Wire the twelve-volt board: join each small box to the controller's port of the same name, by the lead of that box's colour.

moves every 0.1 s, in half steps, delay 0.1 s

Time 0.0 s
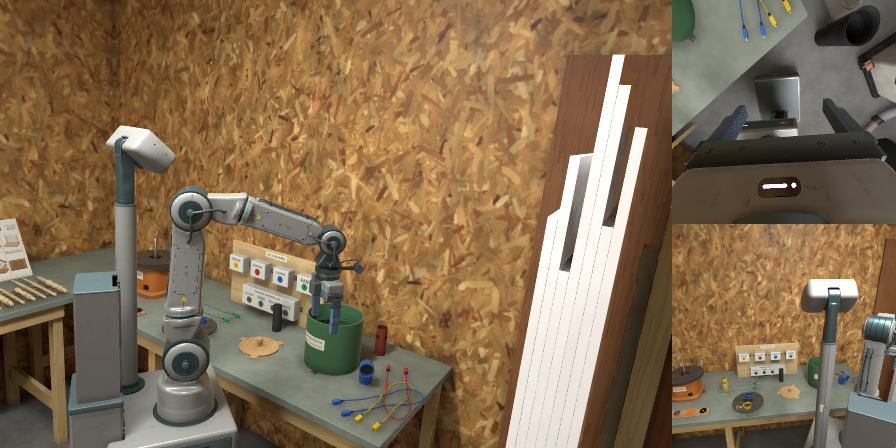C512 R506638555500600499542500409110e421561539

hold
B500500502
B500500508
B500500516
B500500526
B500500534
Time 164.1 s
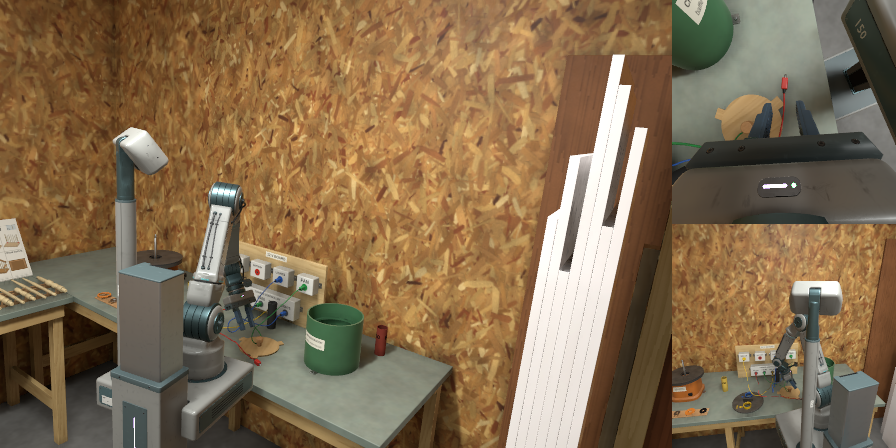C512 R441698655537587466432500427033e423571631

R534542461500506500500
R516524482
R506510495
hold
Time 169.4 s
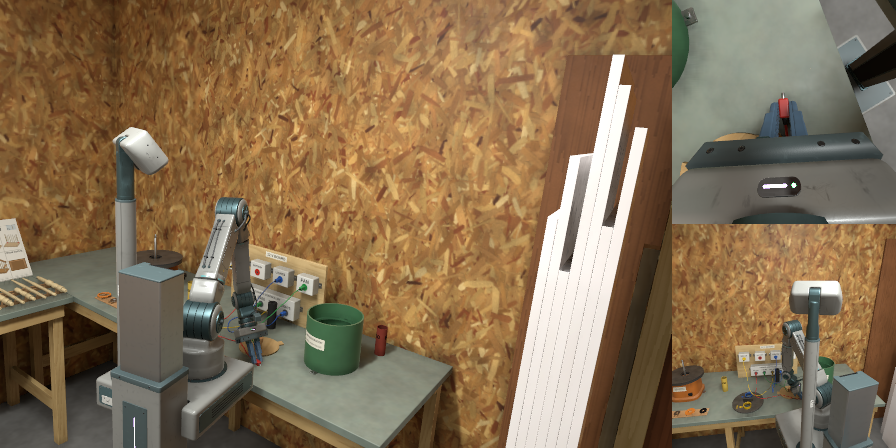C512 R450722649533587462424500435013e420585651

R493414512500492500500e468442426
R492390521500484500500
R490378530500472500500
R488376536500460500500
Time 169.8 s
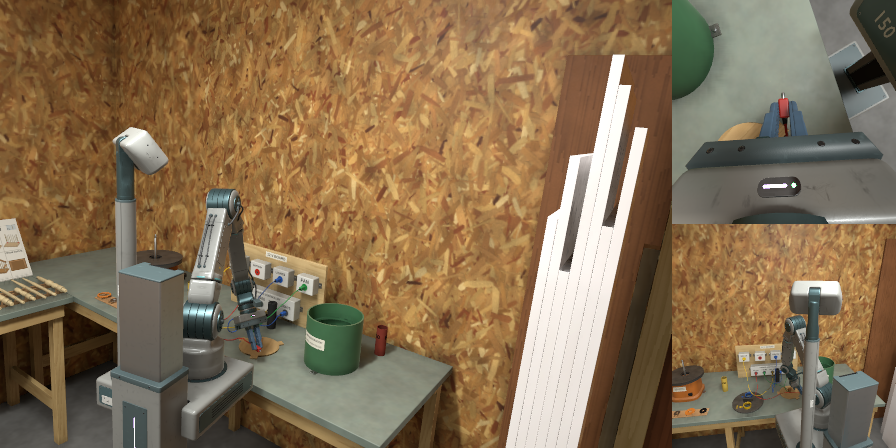C512 R449707652535587464428500431013e416575639

R488378543497452500500
R487382548498448499500
R485388551500444500500
R482394554500442500500
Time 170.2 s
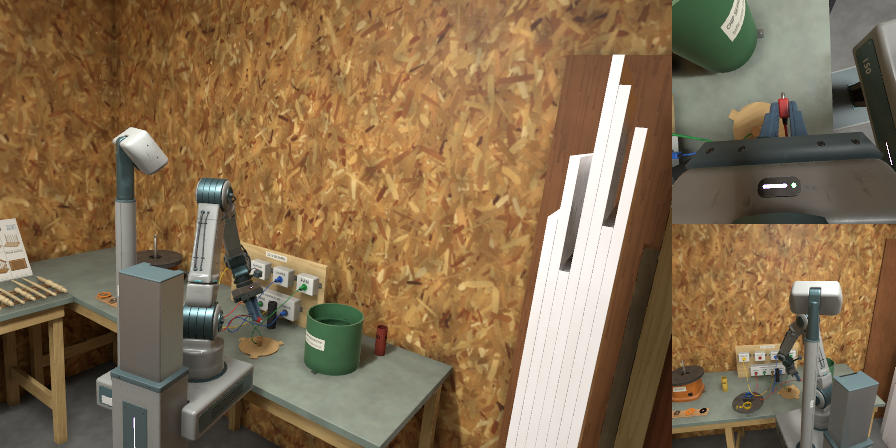C512 R447683660544587476453500412013e414565616

R480400560500442500500
R479408569500440500500
R473420577500440500500
R469434586500440500500
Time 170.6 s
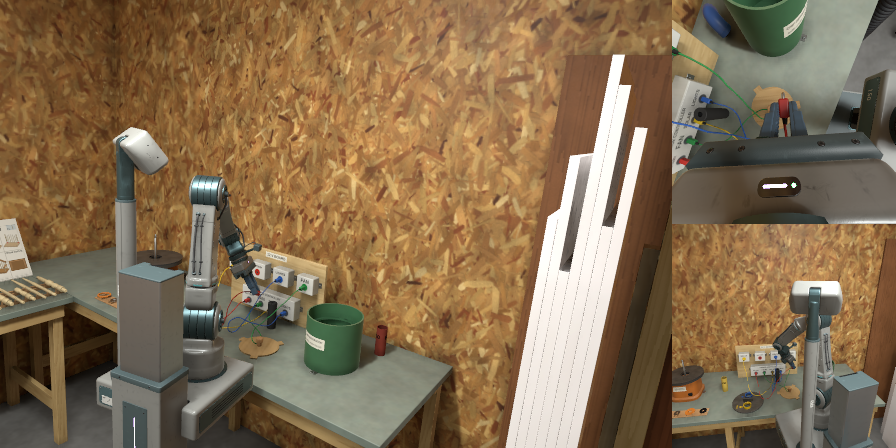C512 R442663672549587496492500400013e414562601

R463456600500440500500
R459478606500440500500
R455502611500440500500
R454518613501442498500
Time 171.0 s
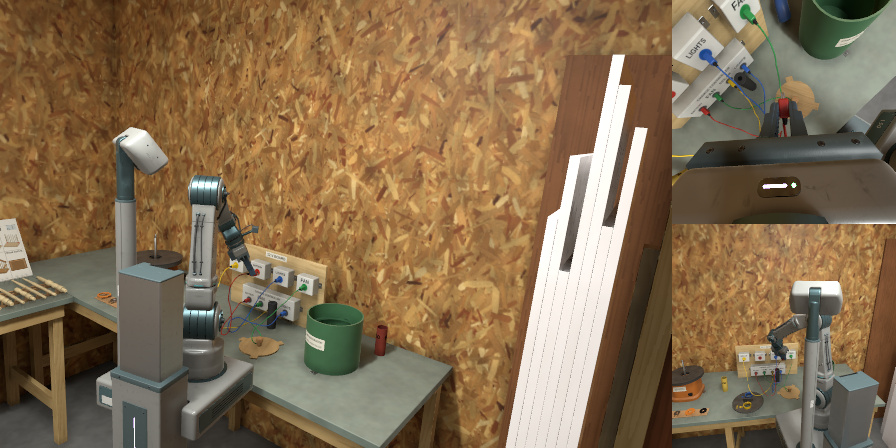C512 R435653691546587516533500406013e413562603

R454536613501444498500
R455548611502446501500
R455558611502448501500
R458562611502454501500
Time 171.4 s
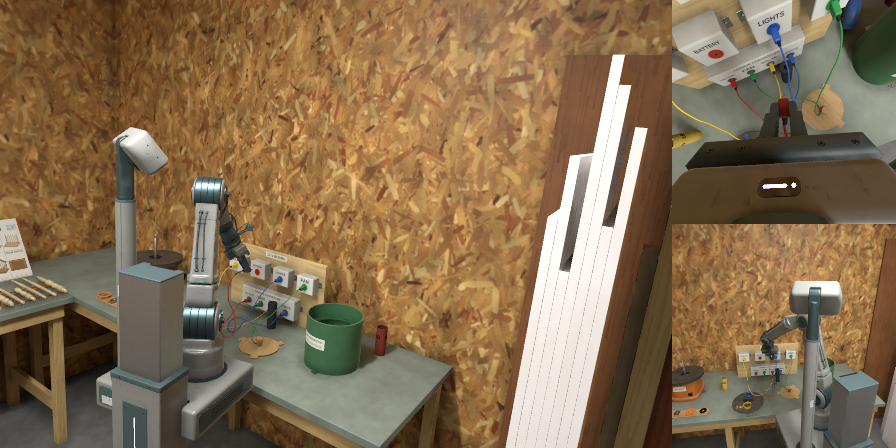C512 R426659714537587532567499425013e412565617

R469562609500466500500
R485558604500478500500
R503544584
R513528560502498501500
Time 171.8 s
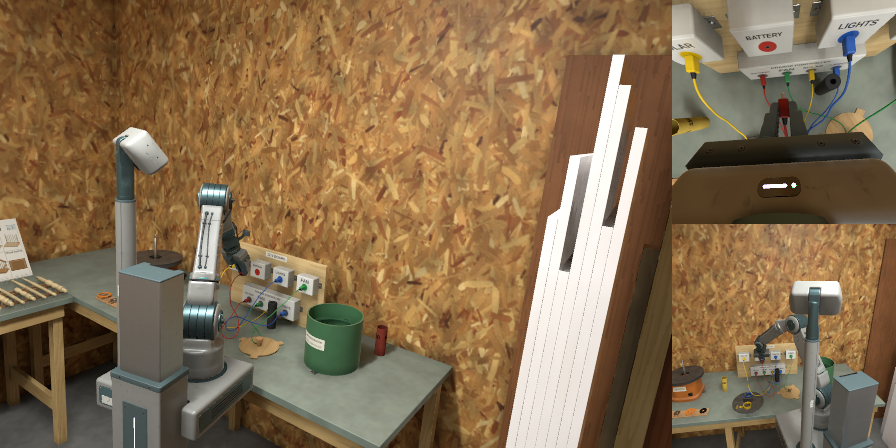C512 R419671735528587540583499445013e411574636

R513512530
R507504510
hold
hold
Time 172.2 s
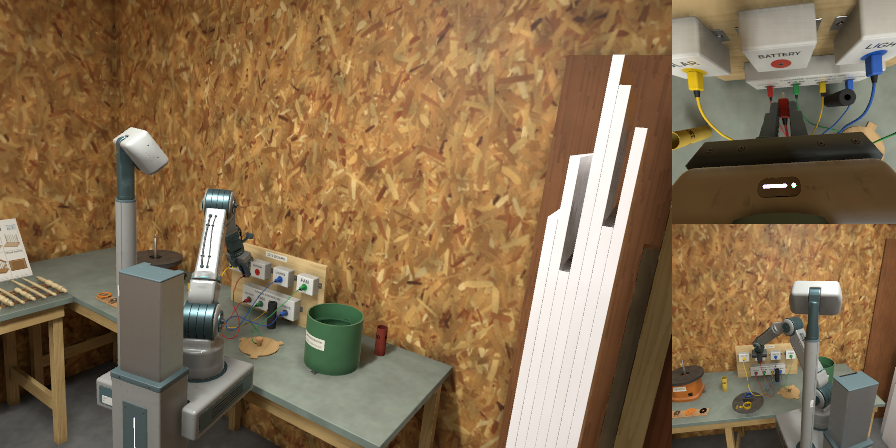C512 R421675743527587541584500446013e412578643

hold
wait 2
R500500497
hold
hold
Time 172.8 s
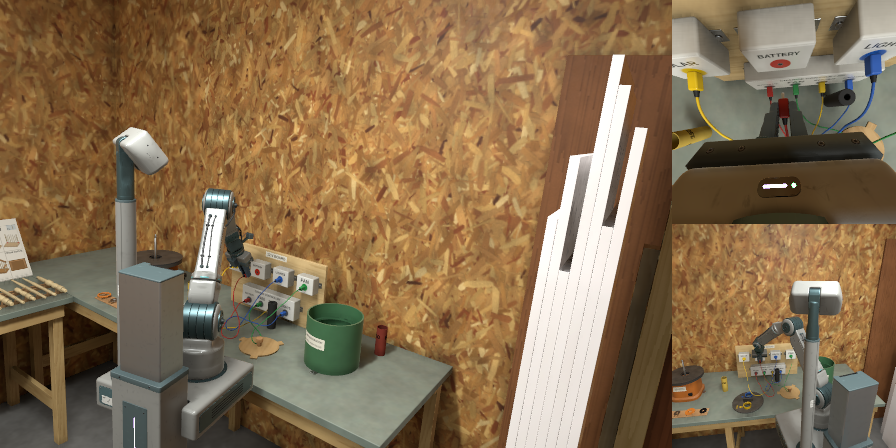C512 R421675743527587541584500445013e412578643

hold
R511500518
R524500535
R527500540
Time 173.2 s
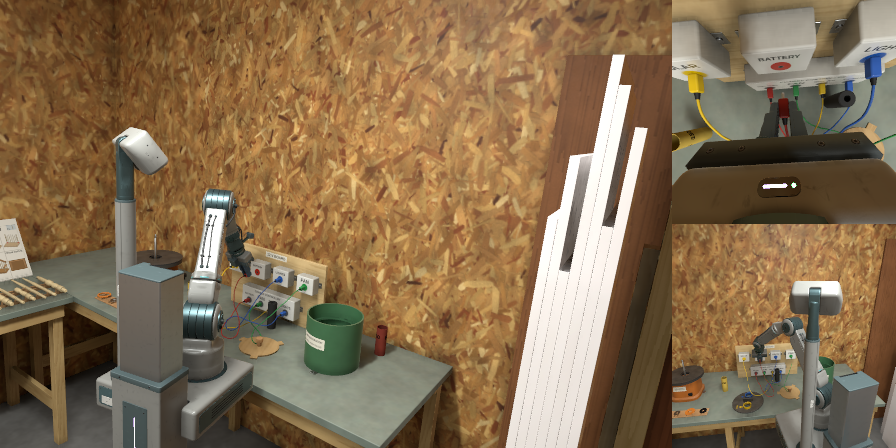C512 R422674745527587541584500445013e413578644

R522500534
R517498527
R518500526
R518500526
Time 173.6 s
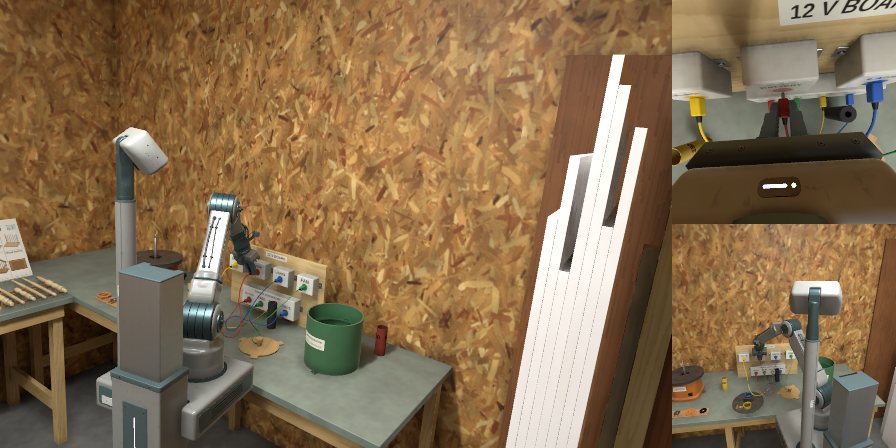C512 R427675752527587541584500445013e416583650

R518498526
R518498526
R513498520
R505498504
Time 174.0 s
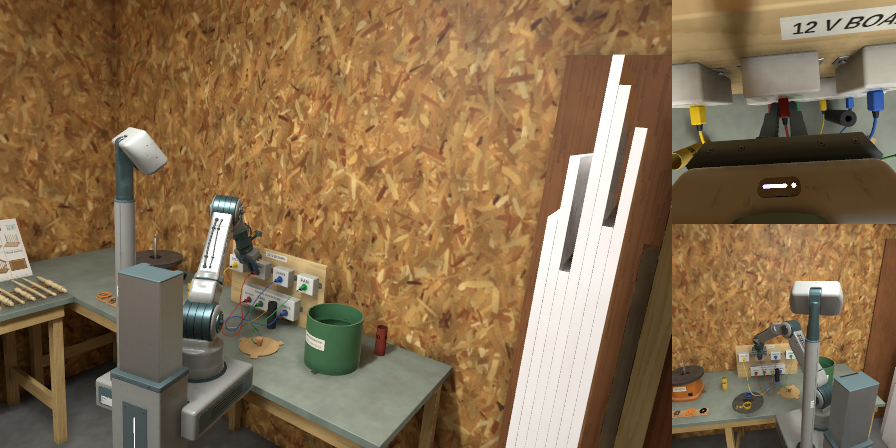C512 R428675754526588539584499445013e417585652

R498498493
R496498489
R497498490
R496498492
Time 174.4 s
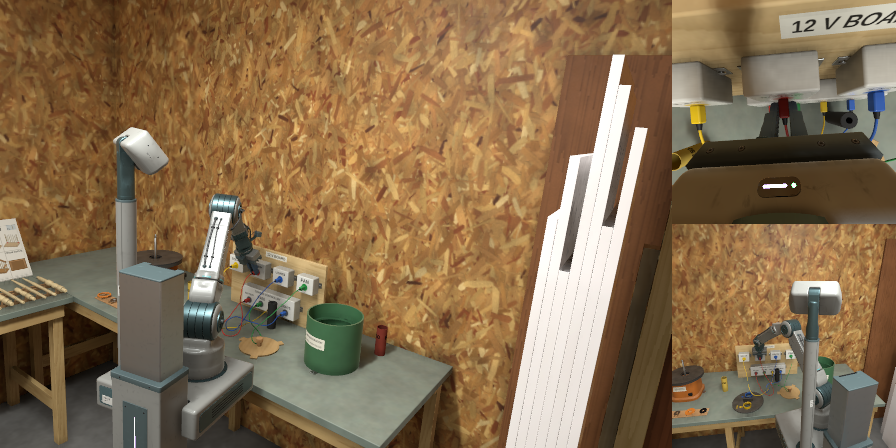C512 R428675754527587542584500446013e416583650

hold
hold
R499498494497500500520
R500498497
hold
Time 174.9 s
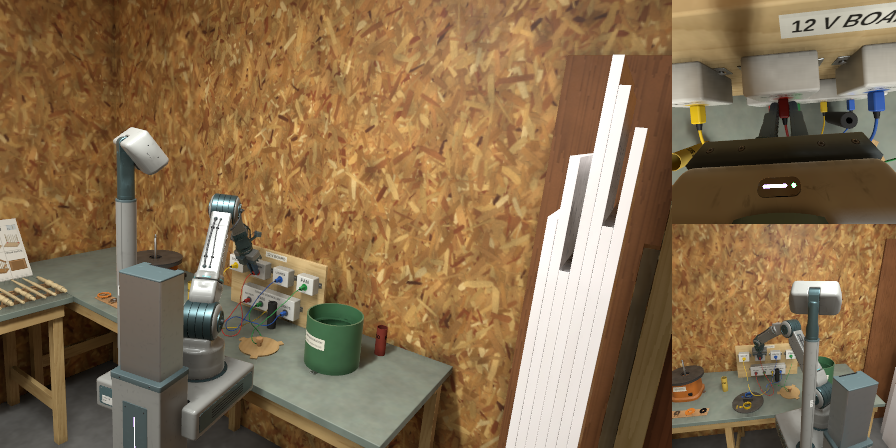C512 R428675754527587541584500446028e416583650

hold
R503500500
hold
hold
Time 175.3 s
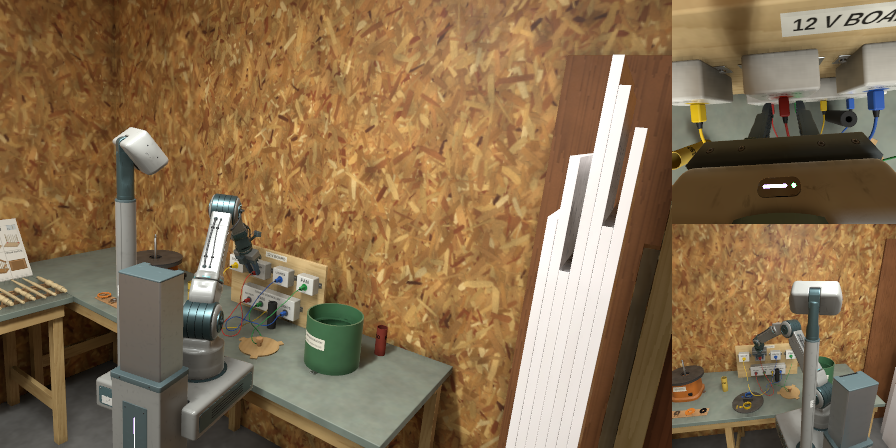C512 R428675753527587541584500446033e416584650

hold
hold
R495478486
R495454469
R511438438
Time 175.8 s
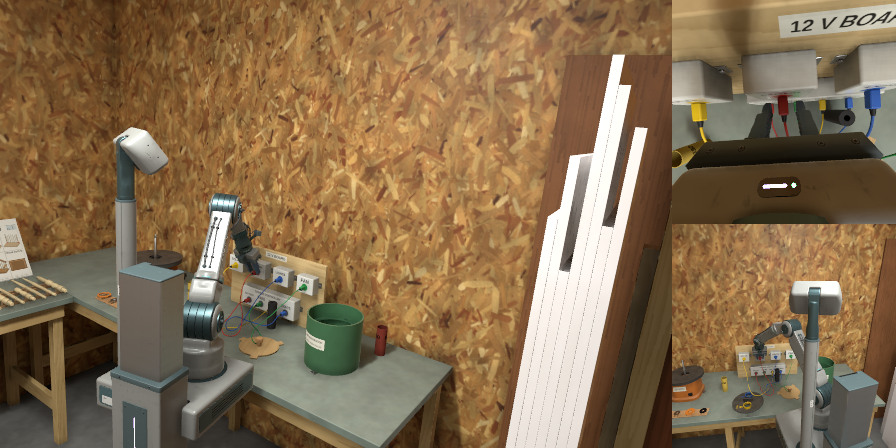C512 R427671751527587541584500446033e416581647

R533438415500502500516
R555444399
R564450393499502502531
R574460393495504504500
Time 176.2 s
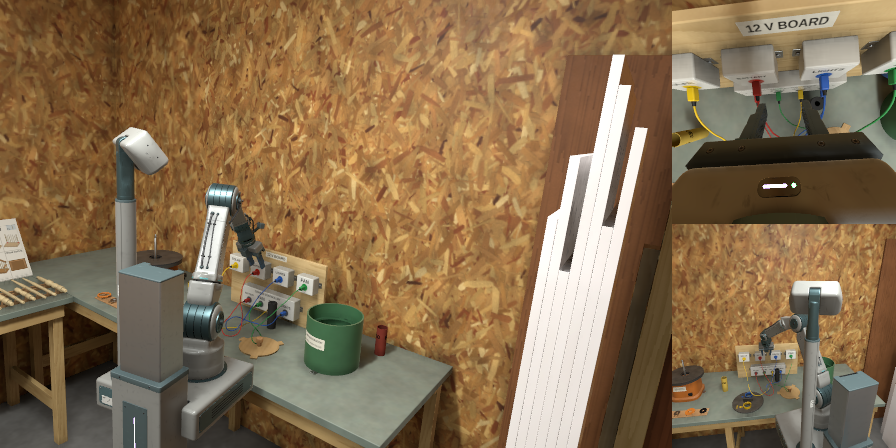C512 R435660735527587541584500445063e418572634

R579466394490510507500
R583470395484516511500
R585472396480520513500
R589476399478522516500
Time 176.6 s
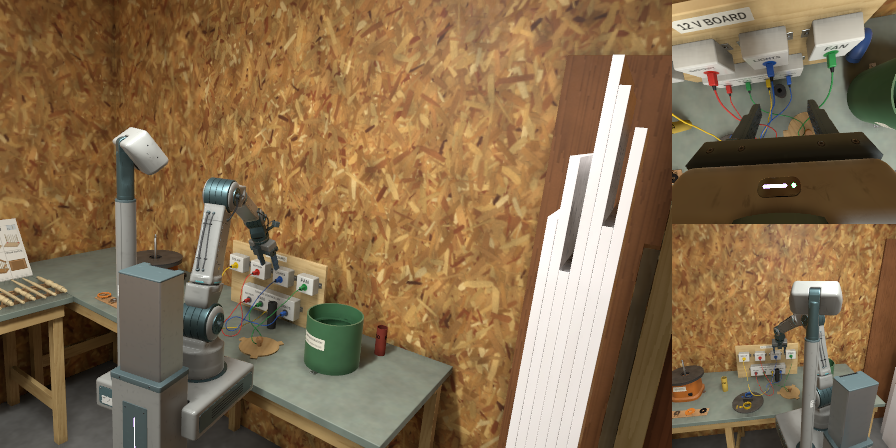C512 R451653714525591533579500439066e421565616

R595480406479524519500
R601484413479526519500
R606488421480526520500
R612494436479524522500
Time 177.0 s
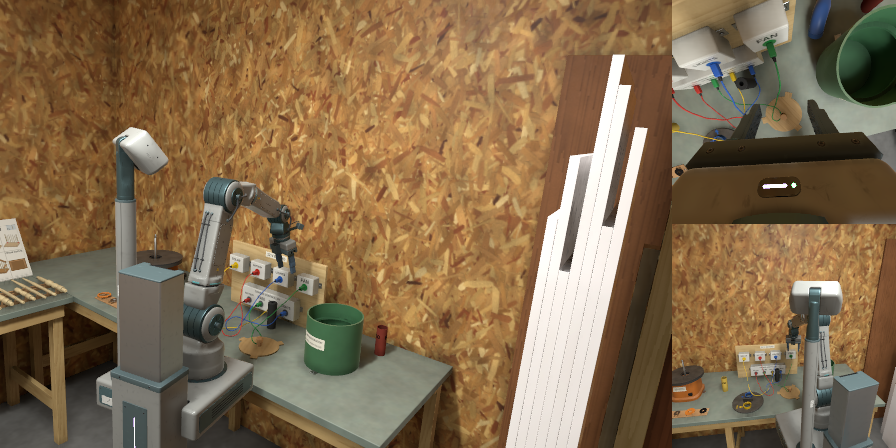C512 R473649693516598513566500425066e425564610

R619502454482524521500
R624514480483522520500
R625524503486522519500e598550573
R623534526488518516500
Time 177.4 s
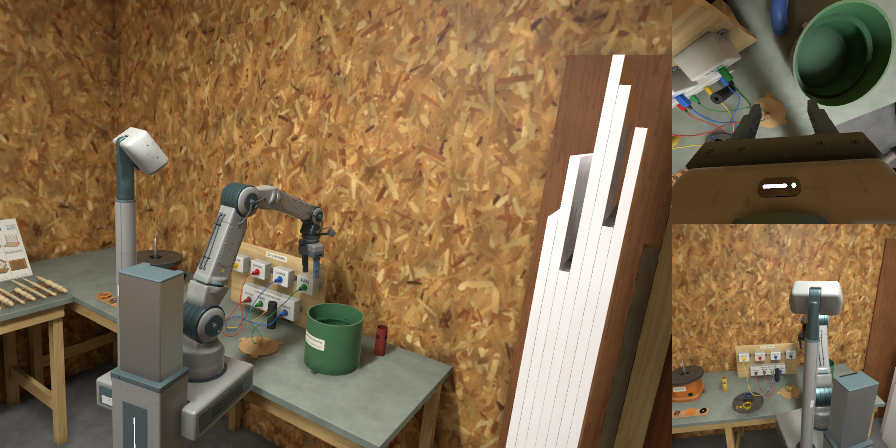C512 R494650687504600501555499416066e435568618

R617542544492514514500
R604550562
R595558573
R586568579
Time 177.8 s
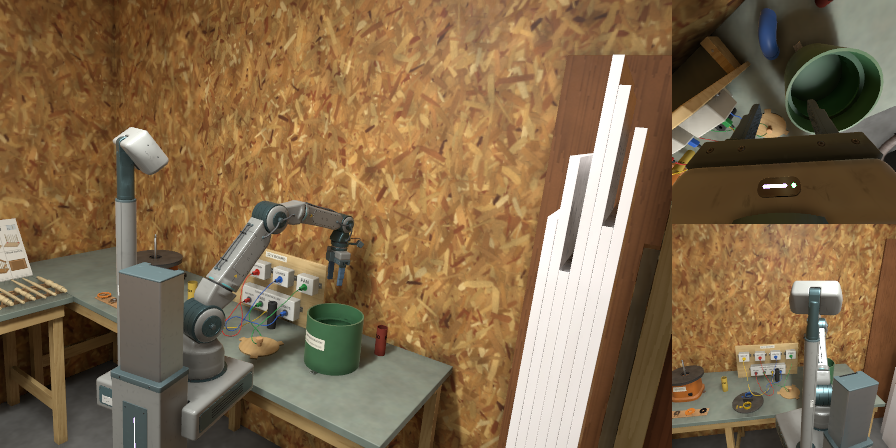C512 R519661698495600496548499412066e460589638

R572580578
R545600563
R517616545
R495622521
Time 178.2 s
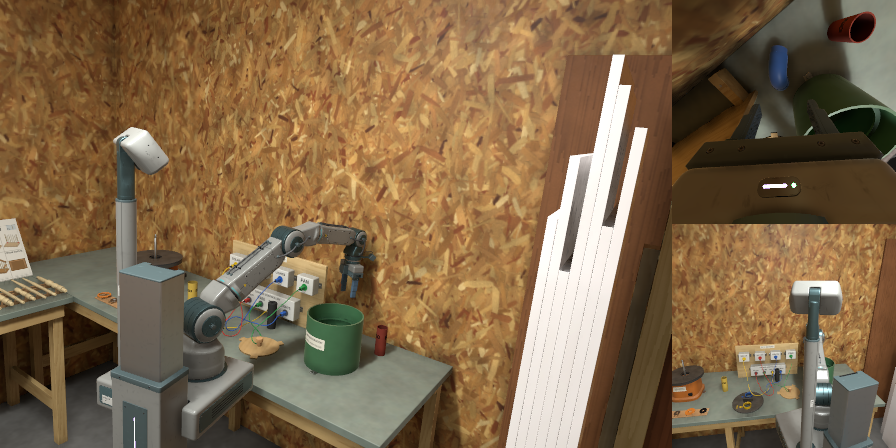C512 R529677710495600496548499412066e470607648

R485616506
R487594498
R494568498
R498538499
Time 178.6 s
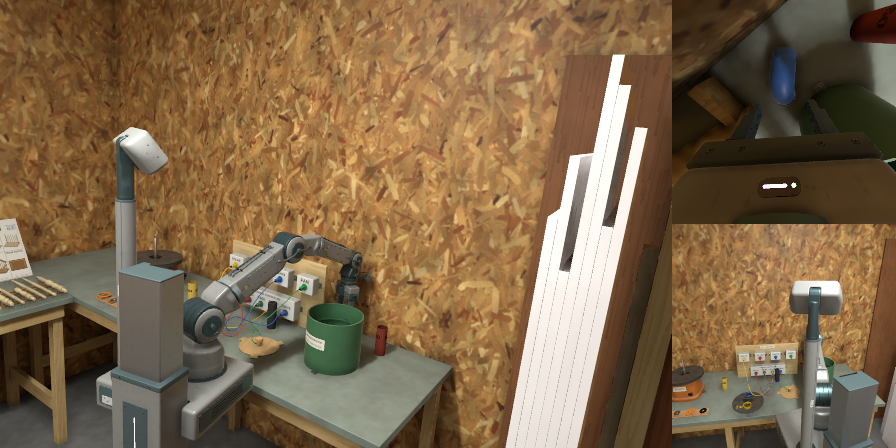C512 R527698711496600497548499412066e471613652

hold
hold
hold
hold
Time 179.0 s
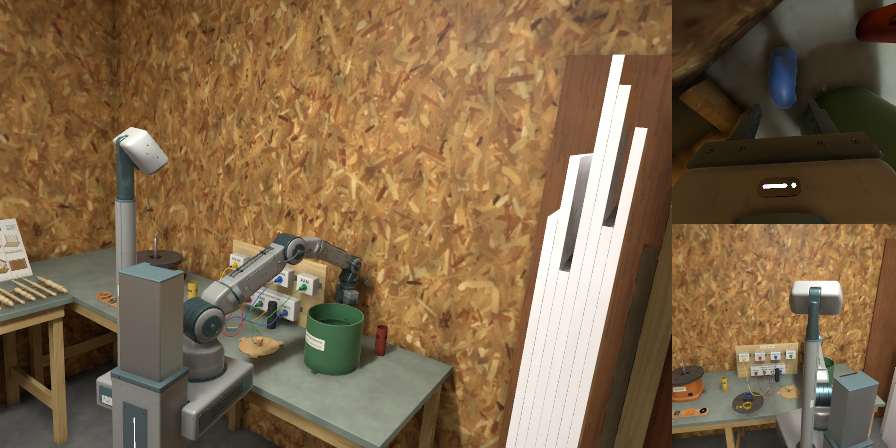C512 R527702711496600497548499412066e472614652

R499516502
R499534502
R499554502
R500562500
R500560500
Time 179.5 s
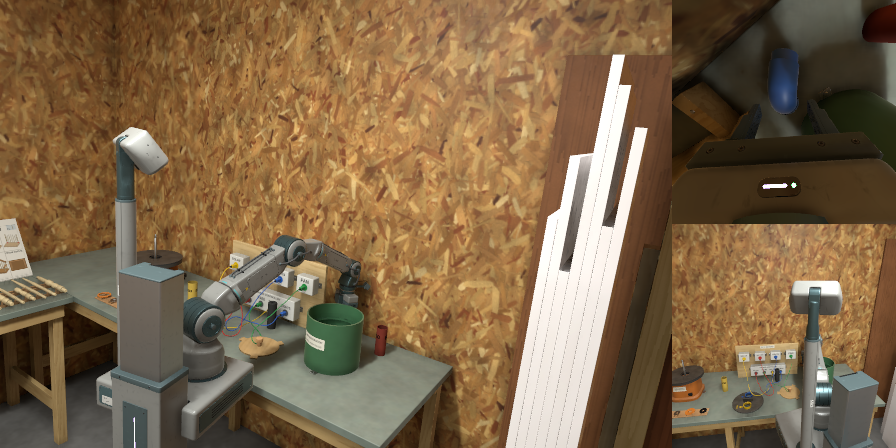C512 R527708711496600497548499412066e472617653

R500552500
R500536500
R500524500
R500510500
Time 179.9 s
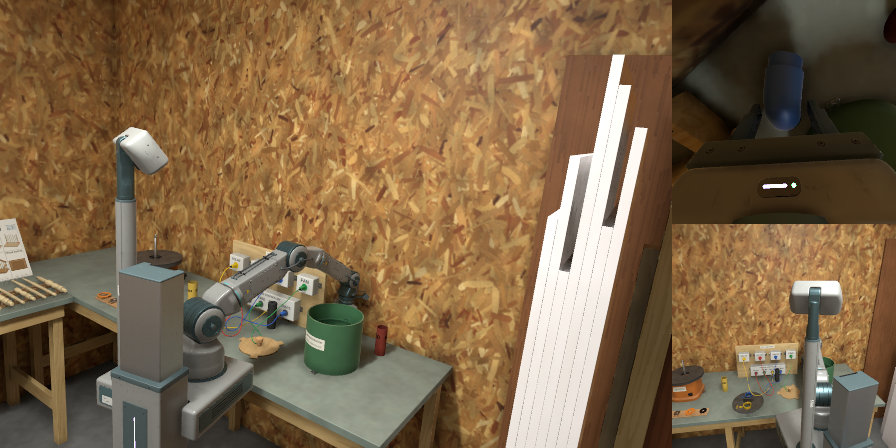C512 R527718711496600497548499412066e474622655

hold
hold
hold
R500500500500500500497
hold
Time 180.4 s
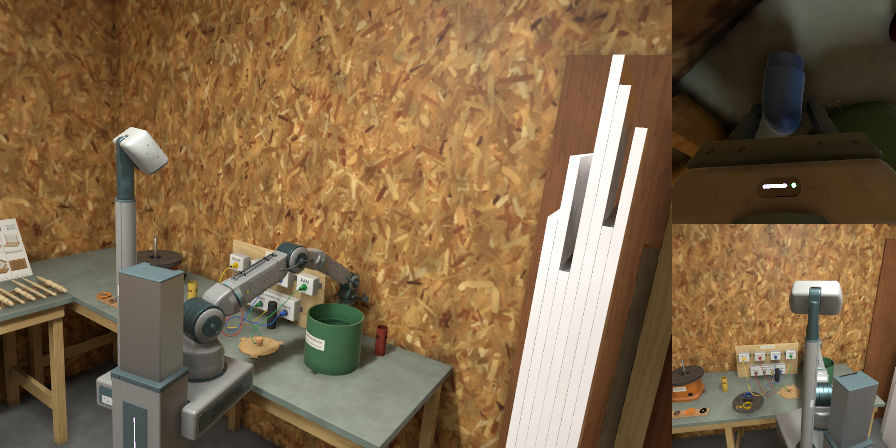C512 R527720711496600497548499412066e474622655

R500500500500500500497
R500500500500500500497
R500500500500500500497
R500500500500500500497
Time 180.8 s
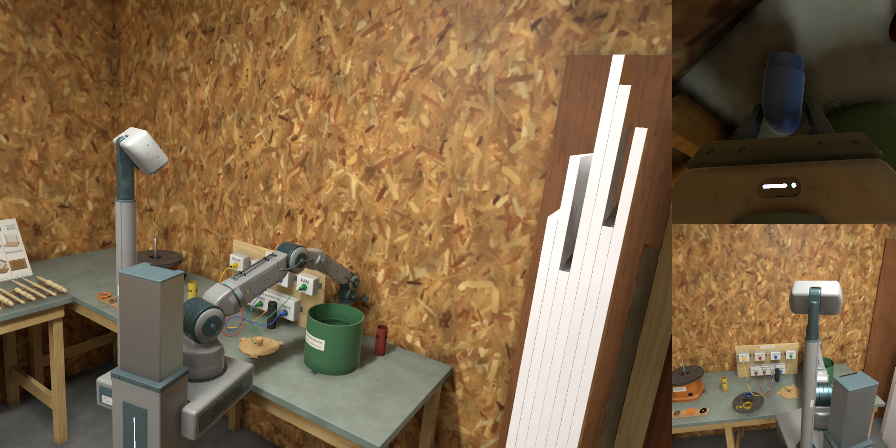C512 R527720711496600497548499412058e474623655

R500500500500500500497
R500500500500500500497
R500500500500500500497
R500500500500500500497
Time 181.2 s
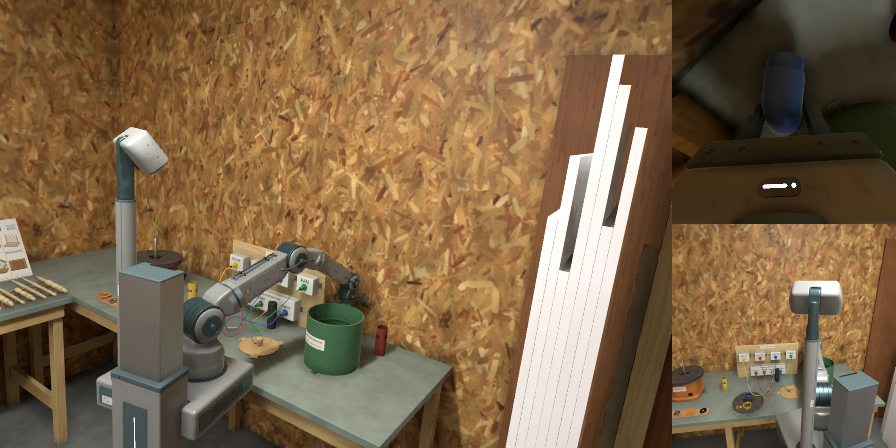C512 R527720711496600497548499412054e474623655

R500500500500500500497
R500500500500500500497
R500500500500500500497
R500500500500500500497
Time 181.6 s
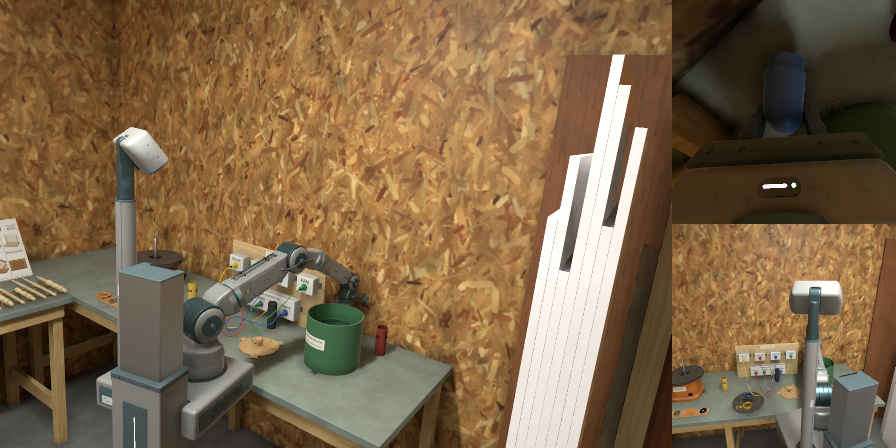C512 R527720711496600497548499412048e474623655

hold
R500500500500500500497
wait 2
R500478500
R500454500
R500422497
R500406497
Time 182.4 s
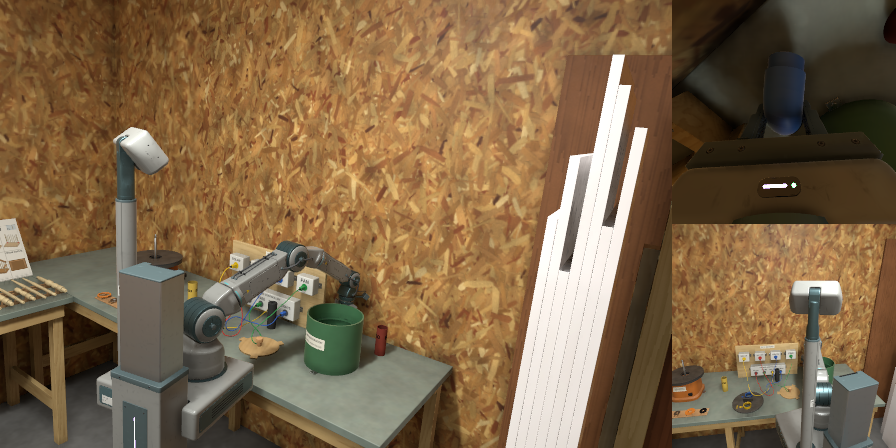C512 R527716711496600497548499412047e474620655

R500386497
R500374497
R502366494
R507368488500496500500
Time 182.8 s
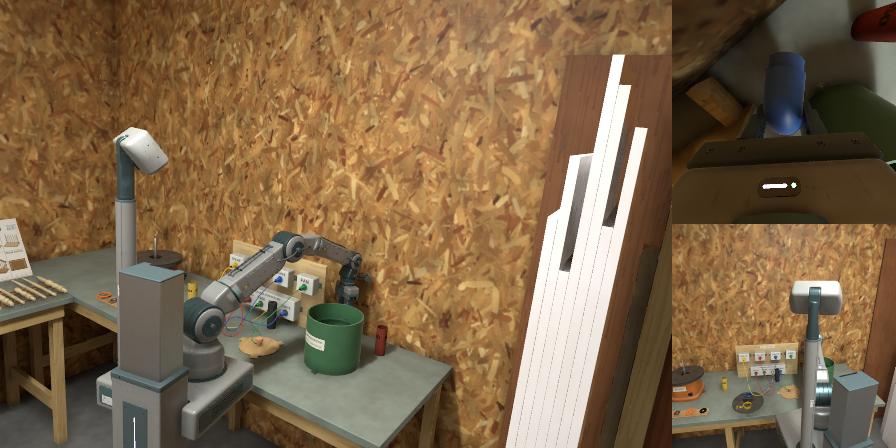C512 R527694711496600497548499412047e470611651

R513372475500490500500
R517378460499484502500
R520392435499478502500
R523412415500474500500
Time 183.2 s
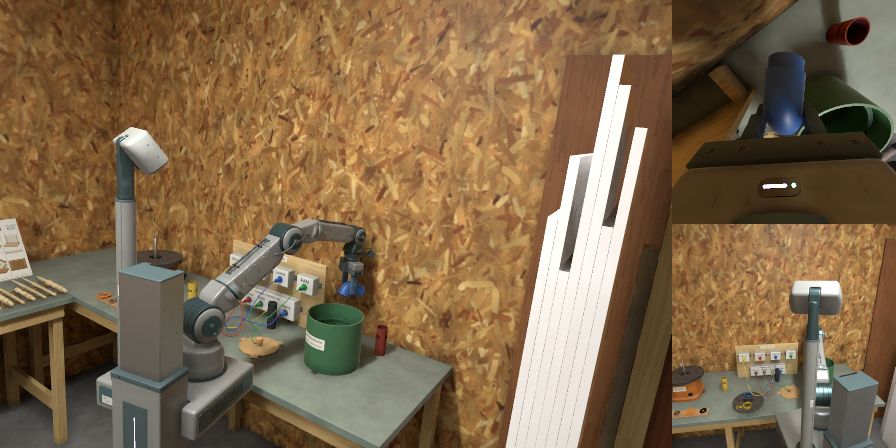C512 R529668706496600497553499415047e469603646

R525436392500470500500
R525454382500468500500
R526474375500468500500
R525486372500466500500
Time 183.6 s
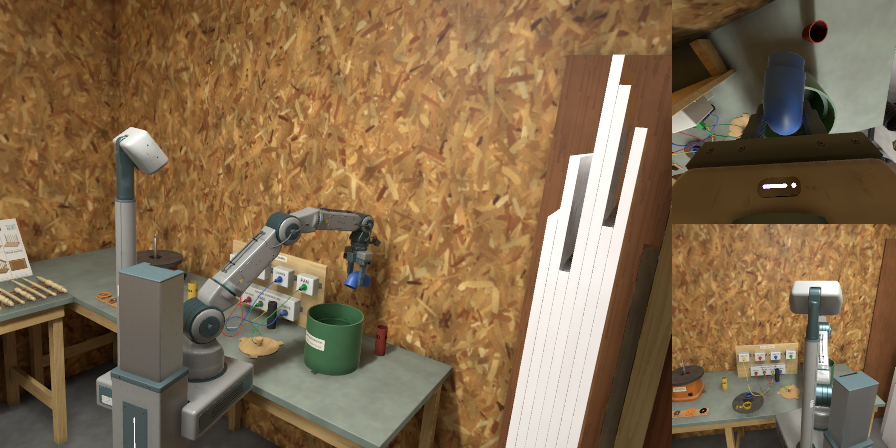C512 R534654686497600496569500428047e467591633

R524498371498464499500
R522506372498464499500
R521518374497464500500
R520528375499466502500
